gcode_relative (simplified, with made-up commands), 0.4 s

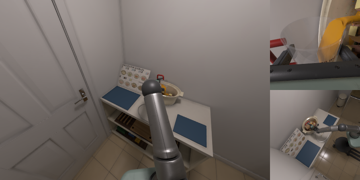R 793 -204 199, 68 -70 -23, -30 1 -95, 100. Base. Head -5 38. Camera 19 142 739, 78 -7 -62, -9 -100 0

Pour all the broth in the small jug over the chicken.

G91 G1 X-6.3 Y-3.5 Z1.5 A2.4 B-3.7 C0.0 S92.0
